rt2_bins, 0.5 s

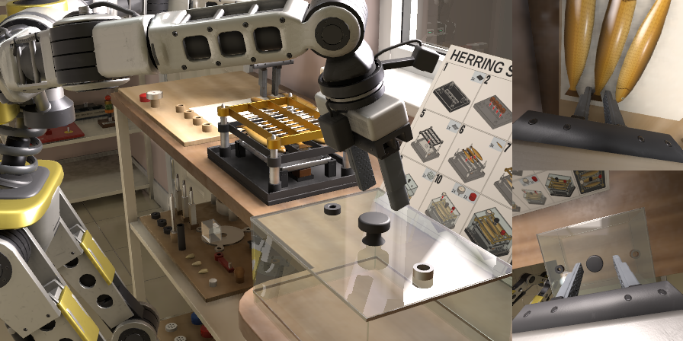R 536 -537 203, 28 12 -95, 39 -92 0, 55. L 470 504 35, -5 10 -99, -92 -39 0, 22. Base. Camera 365 -1313 539, 3 93 -37, 100 -5 -3

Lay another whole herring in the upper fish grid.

0 128 128 128 128 128 128 128 129 128 123 128 128 128 203 128 128 128
